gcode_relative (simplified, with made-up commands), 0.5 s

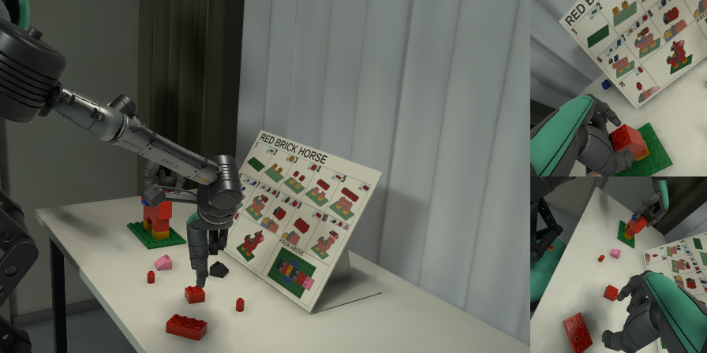R 353 -376 102, -1 1 -100, 23 97 1, 34, tips 15 13 125, 15 79 126, 6 44 75, -10 40 66, -22 39 59. L 423 -1 121, -1 0 -100, -100 -4 1, 27, tips 15 -17 124, 15 -75 125, 7 -44 66, -10 -43 58, -22 -42 53. Camera -11 -1219 537, 48 83 -27, 87 -49 6

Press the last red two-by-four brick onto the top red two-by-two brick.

T1 G91 G1 X-15.6 Y-13.4 Z-27.8 A-0.1 B-0.1 C-23.3 S25.4
T1 M100 (thumb) 0.3 6.0 -0.4
T1 M100 (index) 0.6 -6.8 -0.5
T1 M100 (middle) 0.0 0.0 -1.6
T2 G91 G1 X-12.7 Y50.6 Z31.5 A0.0 B0.0 C-1.5 S28.0
T2 M100 (thumb) 0.0 -1.1 0.0
T2 M100 (middle) 0.0 -0.2 4.4
T2 M100 (ring) 0.1 1.7 5.2
T2 M100 (little) 0.3 1.8 4.5
